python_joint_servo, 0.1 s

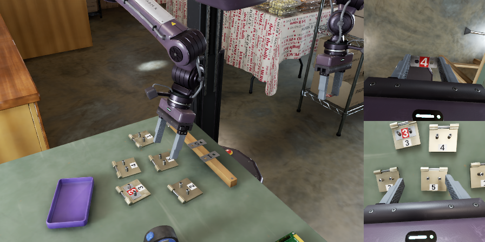R joints 49 85 -74 99 -69 -30 20, 365 -546 72, 2 -38 -92, -99 11 -7, 83. L joints 81 5 -88 70 -78 -14 -31, 532 -61 144, 15 -10 -98, -8 -99 9, 54. Torso joints 836. Camera 974 -957 636, -66 51 -55, 61 79 0
right.servo_j([0.847, 1.482, -1.290, 1.731, -1.205, -0.517, 0.356])
right.gripper.move(0.083)
left.servo_j([1.411, 0.082, -1.543, 1.224, -1.366, -0.244, -0.537])
left.gripper.move(0.054)
torso.move(0.836)

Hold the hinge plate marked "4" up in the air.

right.servo_j([0.829, 1.438, -1.314, 1.694, -1.285, -0.664, 0.439])
left.gripper.move(0.046)
